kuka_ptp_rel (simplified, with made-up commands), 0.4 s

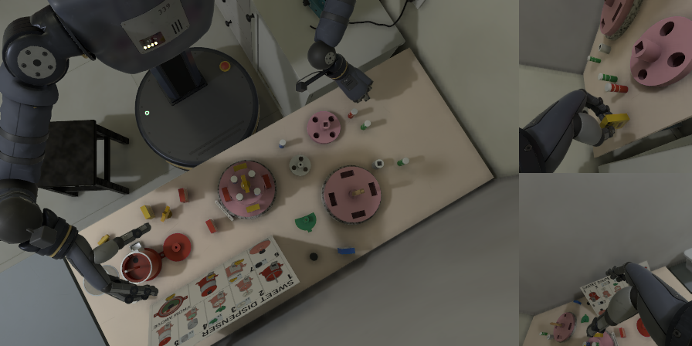R joints 37 47 3 125 65 -90 88, 517 -247 461, 30 79 -54, 87 -45 -18, 96, tips 15 -12 123, 21 106 124, 4 106 125, -13 107 122, -28 104 102. L joints 15 72 -61 120 -1 -74 65, 385 425 48, -5 51 -86, -100 -9 0, 13, tips 15 -32 124, 24 -61 125, 6 -61 125, -10 -40 66, -21 -39 59. Torso joints 685. Camera 571 -38 1201, -11 7 -99, 53 85 0

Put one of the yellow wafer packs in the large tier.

R: PTP_REL {A1 -0.09, A2 0.03, A3 0.12, A4 0.03, A5 0.05, A6 0.02, A7 -0.03}
L: PTP_REL {A1 0.57, A2 1.74, A3 0.92, A4 2.53, A5 1.80, A6 -1.11, A7 -0.76}
L: GRIP(0.0)
L: SET_thumb({thumb_x 1.0, thumb_y -7.8, thumb_z -1.8})
L: SET_index({index_x -1.1, index_y 4.5, index_z -1.0})
L: SET_middle({middle_x 0.2, middle_y 3.6, middle_z -2.1})
L: SET_ring({ring_x 0.1, ring_y 0.2, ring_z -4.1})
L: SET_little({little_x 1.2, little_y -0.5, little_z -5.2})
